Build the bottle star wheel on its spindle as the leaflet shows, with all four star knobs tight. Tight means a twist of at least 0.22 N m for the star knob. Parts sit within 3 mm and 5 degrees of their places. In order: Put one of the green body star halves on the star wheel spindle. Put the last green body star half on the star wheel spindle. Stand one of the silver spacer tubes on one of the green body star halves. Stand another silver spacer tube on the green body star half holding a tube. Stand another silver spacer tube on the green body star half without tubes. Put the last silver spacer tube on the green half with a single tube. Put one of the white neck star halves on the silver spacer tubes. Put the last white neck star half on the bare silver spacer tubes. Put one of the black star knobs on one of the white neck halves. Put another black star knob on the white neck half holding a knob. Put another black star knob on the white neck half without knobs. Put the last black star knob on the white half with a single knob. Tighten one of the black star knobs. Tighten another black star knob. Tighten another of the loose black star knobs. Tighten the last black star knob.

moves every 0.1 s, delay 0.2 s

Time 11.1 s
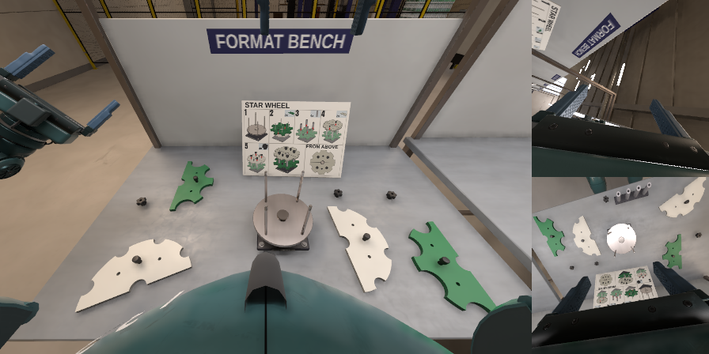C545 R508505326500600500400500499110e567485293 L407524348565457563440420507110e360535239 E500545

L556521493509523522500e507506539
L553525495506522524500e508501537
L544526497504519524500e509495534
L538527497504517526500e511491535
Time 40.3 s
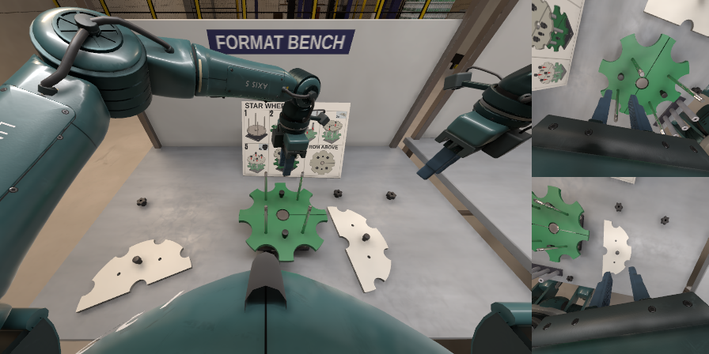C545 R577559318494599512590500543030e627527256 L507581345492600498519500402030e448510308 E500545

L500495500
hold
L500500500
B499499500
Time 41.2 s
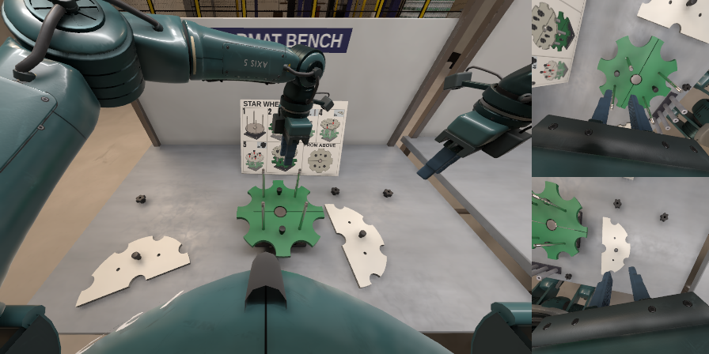C545 R577559317494599512590500543030e626527257 L507574345492600498519499402030e448507308 E500545

B472479500
B484488500
hold
hold
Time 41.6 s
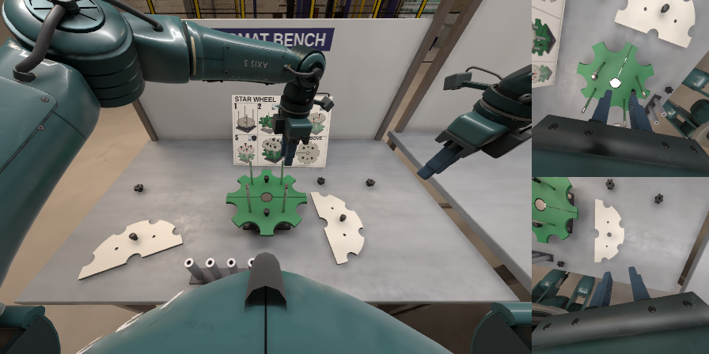C545 R576559318494599513590500543030e626527258 L507573345492600498519500402030e447507309 E500545

hold
hold
hold
hold
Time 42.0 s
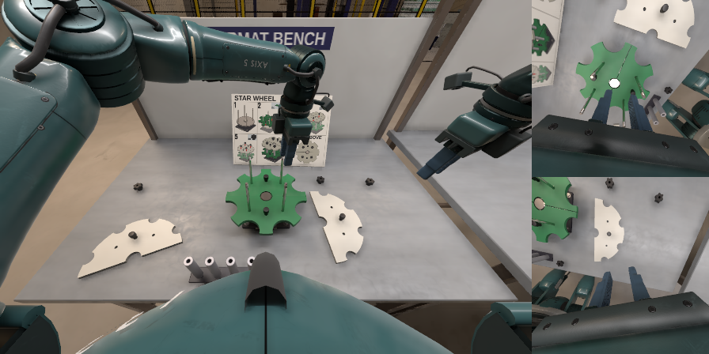C545 R577559318494599512590500543030e627527256 L507574345492600498519500402030e448507307 E500545

hold
R488503497500496500508 L486499498500496499500
R475507495501492500500 L471497496500492499500
R461511492501488501500 L456494495501488498500
R453514490501486501500 L449494493501486498500
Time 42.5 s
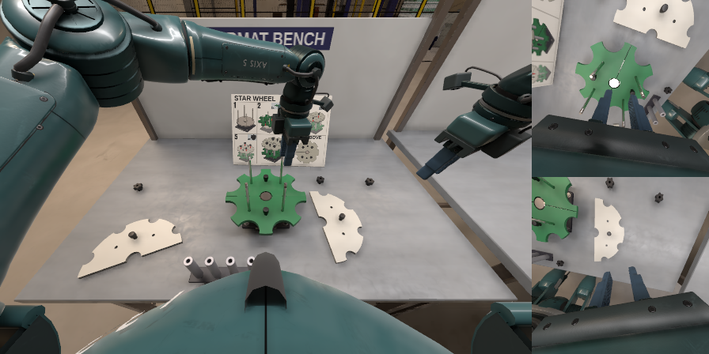C545 R575559317494599512589500545034e626527257 L505574344492600498520500402030e446506307 E500545

R446517488501484501500 L442493492500484498500
R441518487502482501500e484489534 L437493491500483498500e440487481
R439518487502481502500e479488539 L433493491501482497500e439489475
R439517487501481502500e474489543 L433492491501482497500e441493471
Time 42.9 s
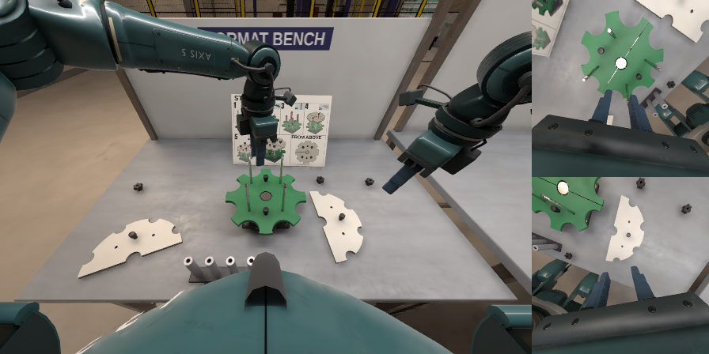C545 R556565313491599512579500561038e623524265 L485571341495600498539500408030e425501304 E500545

R439518486501481502500e467490546 L433492491501482498500
R439519486501481502500 L434493492501483499500
R438519486501481502500 L433492491502482499500
R438518487501481502500 L433492492502482498500e450518462
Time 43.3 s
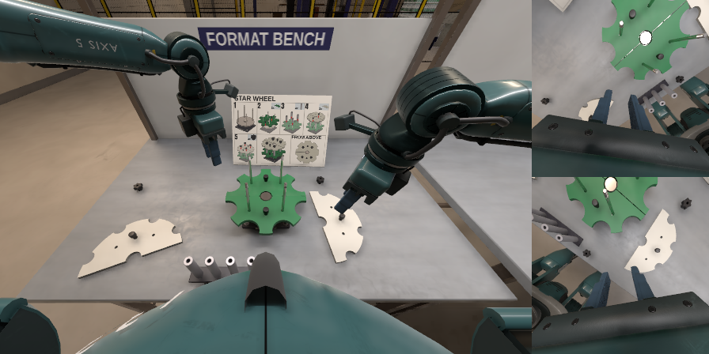C545 R532573307486598511560500580038e613520283 L458568337500600500561500421030e400498292 E500545

R439518487501481503500 L433493491502482498500e454524461
R438519487501481503500 L432493492502482499500e458530461
R439518487501481503500 L433492492502482500500e466529462
R439518487501481502500 L432492492502482500500e472527462
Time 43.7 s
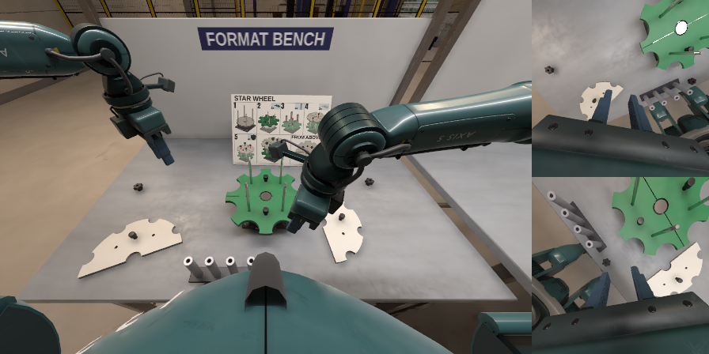C545 R506580301481598507535500594038e591519302 L430565333503600503579499439030e379504275 E500545

R439519487500481502500 L432493492502482499500e478524464
R440519487500482502500 L432492492502482499500e483522467
R445518488501483503500 L432492492502482500500
R454518490501485502500 L433492492502482501500
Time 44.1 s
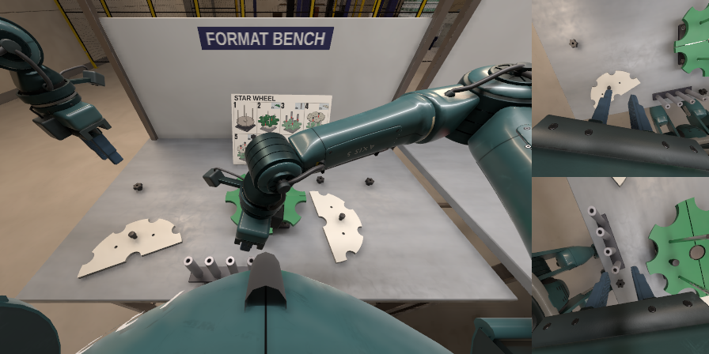C545 R481588295477597502509500600038e566524312 L402562330504600508592500462030e366516259 E500545

R469519494500490502500 L434492492502483501500
R484519498500495501500 L439493493502484501500
R494514501 L451496494502487501500
L465499496501491501500
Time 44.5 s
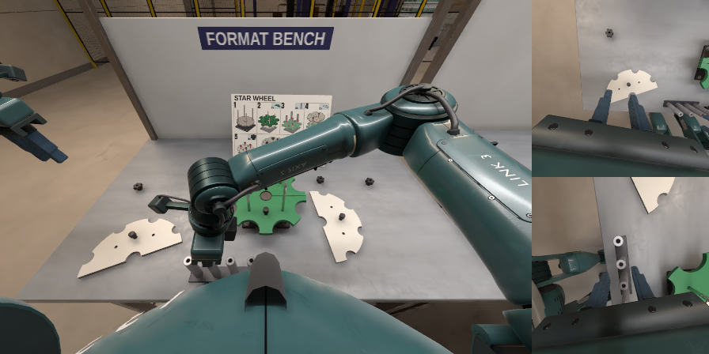C545 R462596290475597496488500599038e547530314 L375559326502599512599499486030e362525248 E500545

L481500498501495501500
L493500500
hold
R500500500
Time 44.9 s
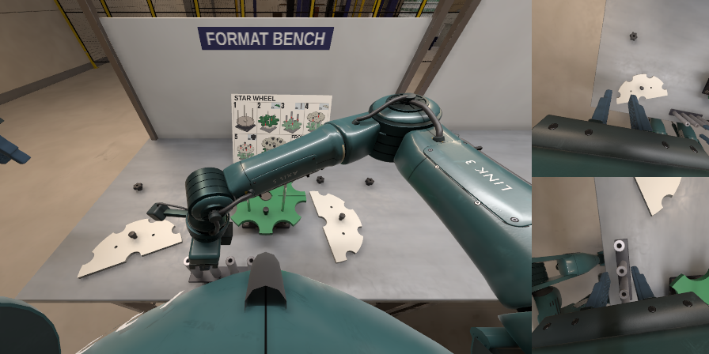C545 R460599290475597496486500599038e545532314 L360559324500599514600500500030e361528245 E500545

hold
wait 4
L500500501
hold
hold
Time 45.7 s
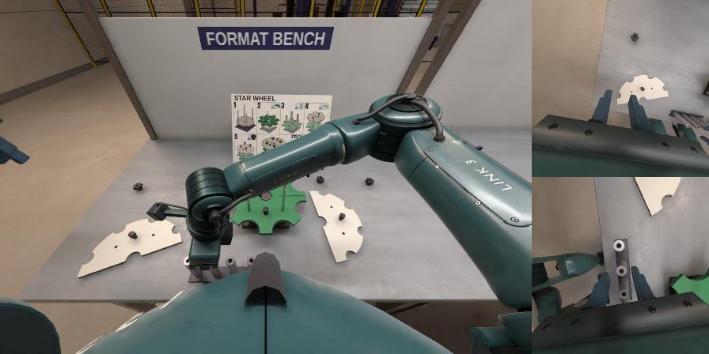C545 R460599290475597496486500599038e545532314 L359559324500599514600500501030e361528245 E500545

hold
R499509500
R498517500
R498522500500499501500
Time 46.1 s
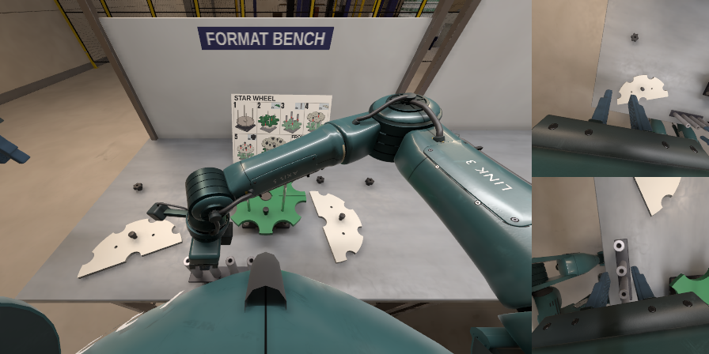C545 R460599290475597496486500599038e545532314 L359559324500599514600500501030e361528245 E500545

R498522499
R500522499
R500519500
R500512501
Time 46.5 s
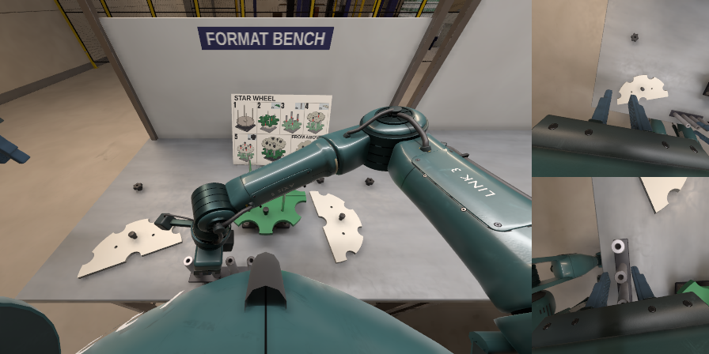C545 R459608290474596496486500599038e544537314 L359559324500599514600500501030e361528245 E500545

hold
hold
hold
R500500500500500500462
hold
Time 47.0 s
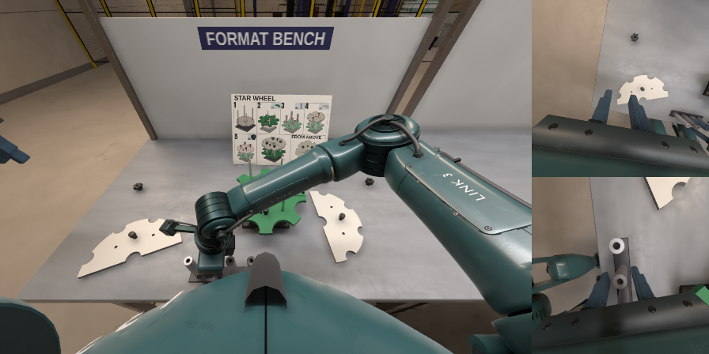C545 R459612290474596496486500599038e543540314 L359559324500599514600500501030e361528245 E500545

hold
hold
hold
hold
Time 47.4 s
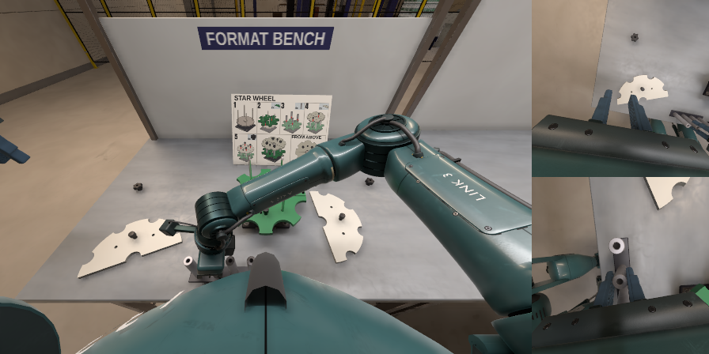C545 R459612290474596496486500599021e543540314 L359559324500599514600500501030e361528245 E500545

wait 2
R500488500e499490500
R500475500
R501463503500501500500
R502457507
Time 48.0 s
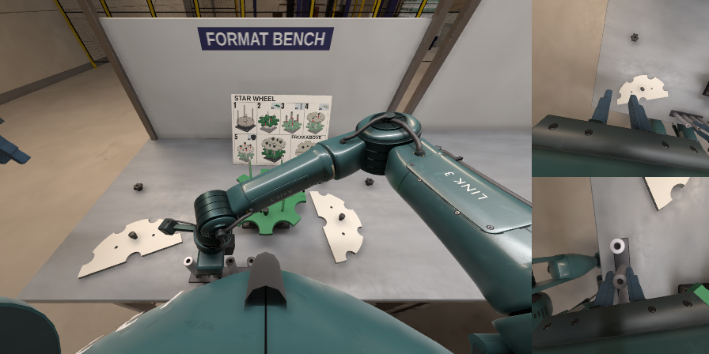C545 R459610290474596496486500599021e543540314 L359559324500599514600500501030e361529245 E500545

R504449516500501500500
R507444525500502500500
R509443531500503500500 L500499500
R510444533500503500500
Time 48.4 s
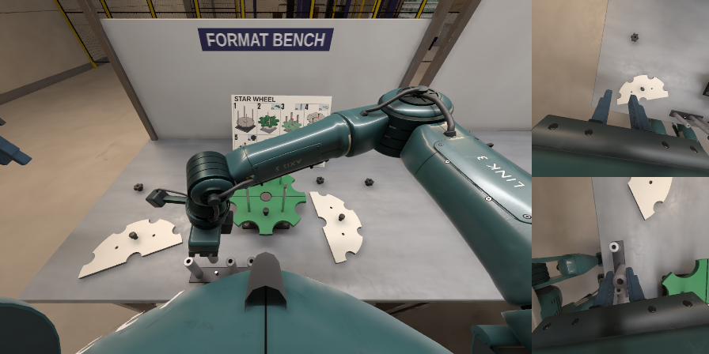C545 R461591294474596497487500599021e547530314 L359560324500599514600500501030e361528245 E500545

R510445535500502500500
R511447538500502500500
R513454544500503500500
R515464551500504500500
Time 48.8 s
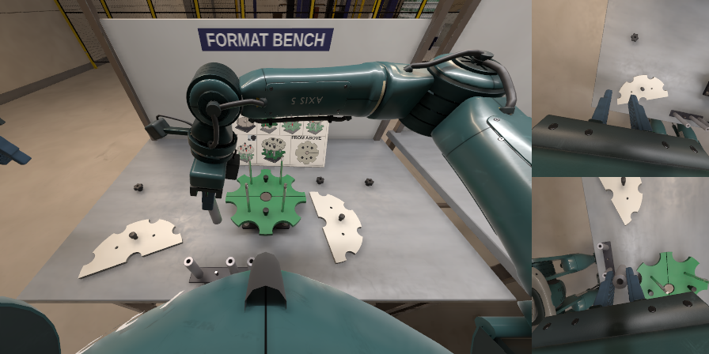C545 R465568308473596497491500600021e554520313 L359559324500599514600500501030e361528245 E500545

R517479557
R518492561500503499500
R519500563501503499500
R519502563501503500500
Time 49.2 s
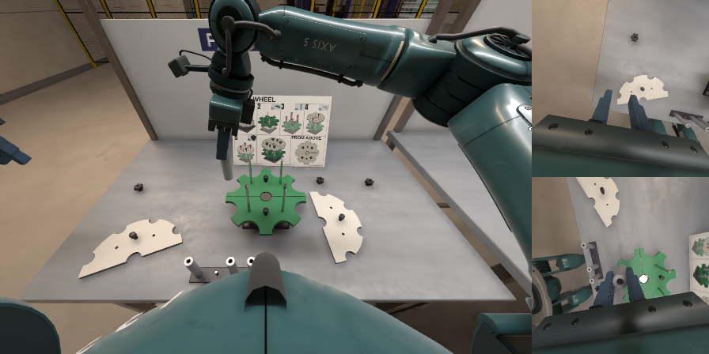C545 R471555330473596498494501600021e557516312 L359559324500599514600500501030e361528245 E500545

R517504556501502500500
R514508545501502500500
R507515527
R502519512
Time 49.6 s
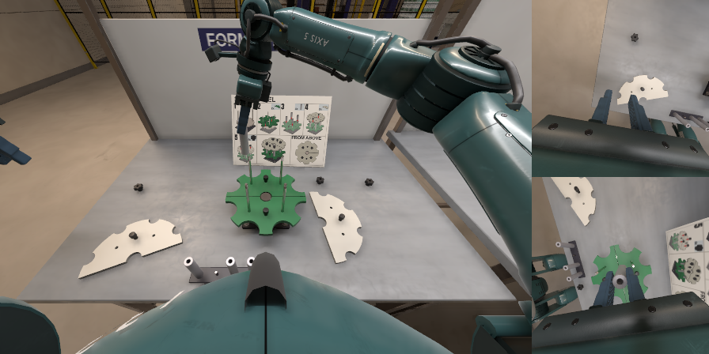C545 R478555354473596499498501600021e553518312 L359559324499599514600500501030e361528245 E500545

R499515503
hold
R500501500
hold
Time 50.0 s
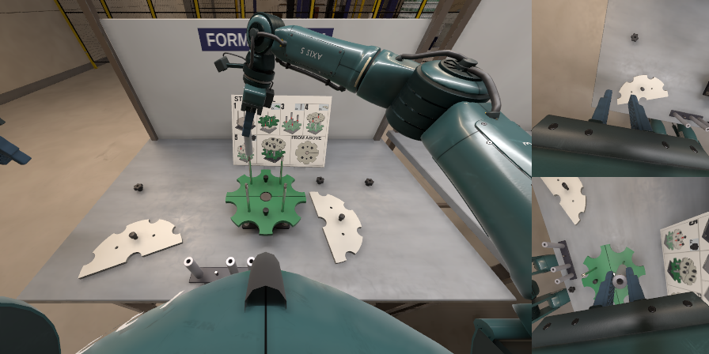C545 R479562360473596500499500600021e551522313 L359559324500599514600500501030e361528245 E500545

hold
R499501499
R499503499
R500505499
R500505500
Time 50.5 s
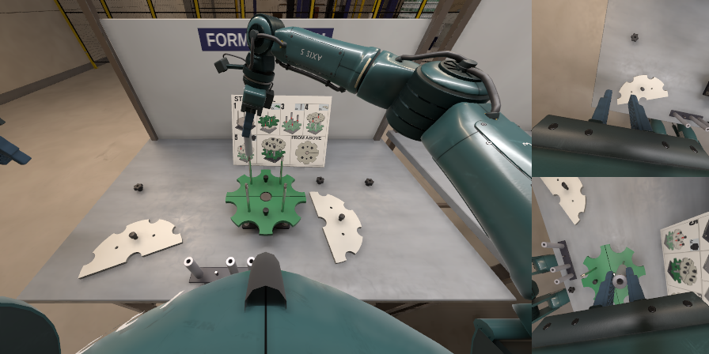C545 R479562359473596500499500600021e552522313 L359559324500599514600500501030e361528245 E500545

R500506500
R500506500
R500506500
R500505500
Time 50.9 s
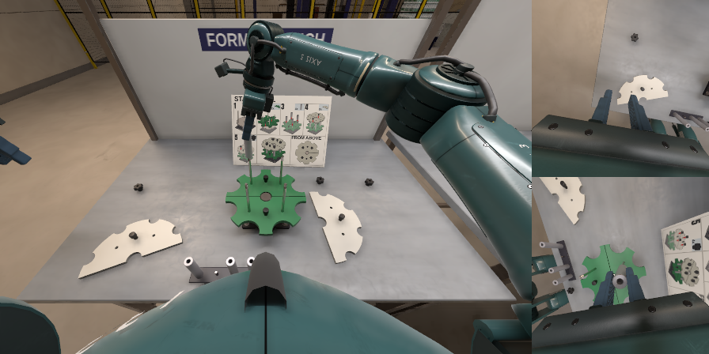C545 R479564359473596500499500600021e552523313 L359559324500599514600500501030e361528245 E500545

R500504500
hold
hold
hold
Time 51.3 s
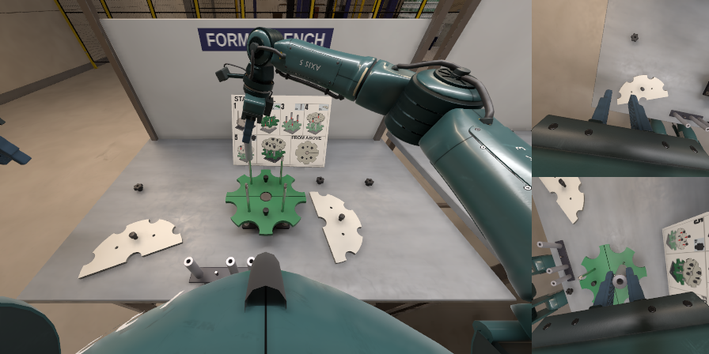C545 R479566359473596500499500600021e552524314 L359559324500599514600500501030e361528245 E500545

R500509500
R500520500
R501533500
R501539500
R500542499
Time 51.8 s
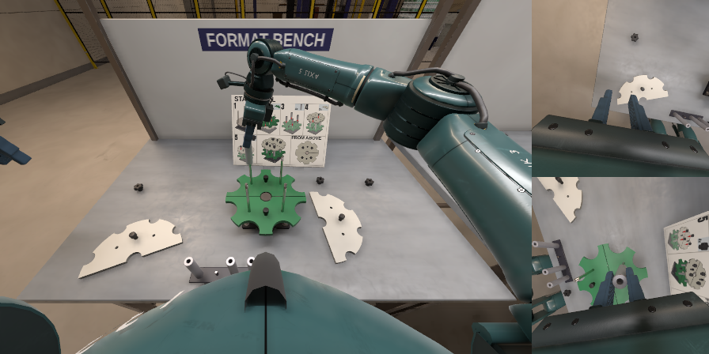C545 R479572360474596500499500600021e553526314 L359559324500599514600500501030e361528245 E500545

R500540499
R500533499
R500524500
R500516500
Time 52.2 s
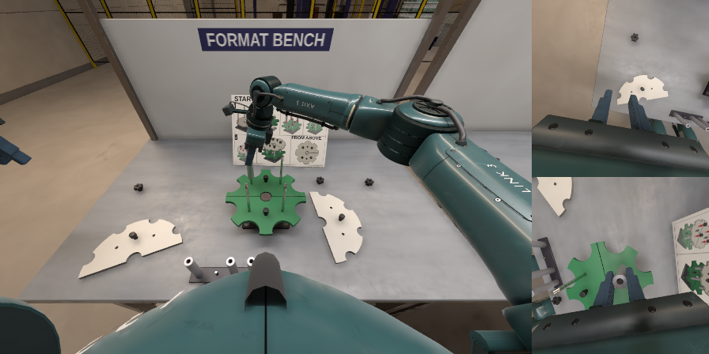C545 R479589360473596500499500600021e554535314 L359559324500599514600500501030e361528245 E500545

R500511500
R500505500
hold
hold
